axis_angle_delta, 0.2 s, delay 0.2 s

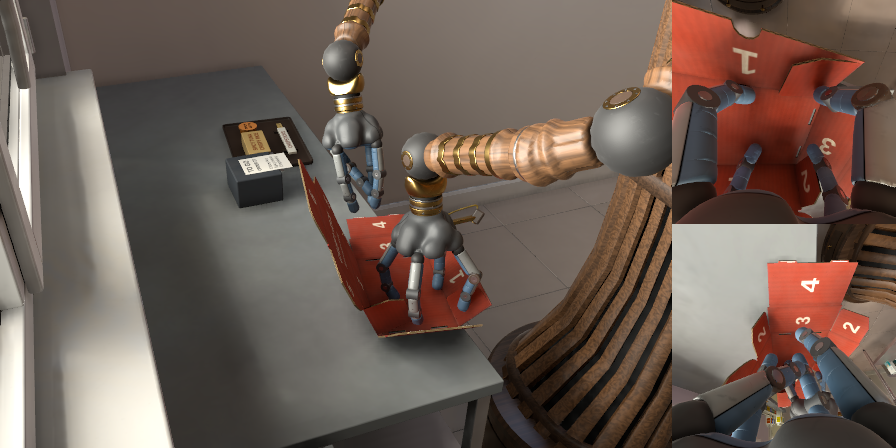R 619 -187 901, -2 37 -93, -56 76 32, 0, tips 0 28 160, 32 5 189, -1 33 189, -32 4 189. L 583 78 821, -1 20 -98, -74 66 14, 113, tips 0 66 179, 65 0 179, 0 -66 179, -67 0 179. Base. Camera 1089 982 1675, -28 -78 -56, -94 33 0

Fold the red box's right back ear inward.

right position: -0.2 0.5 -1.3; rotation: -1.00 0.03 0.00 4.7; thumb: 0.0 0.1 0.0; index: 0.0 0.0 0.0; middle: 0.0 -0.2 0.0; ring: 0.1 0.0 0.0
left position: -0.1 0.1 -1.0; rotation: 0.95 0.25 -0.20 1.3; gripper: 12.2; thumb: 0.0 0.2 0.1; index: 1.0 -0.5 0.1; middle: 0.4 -0.7 0.2; ring: -0.2 -0.4 0.0
base: 0.0 0.0 0.0
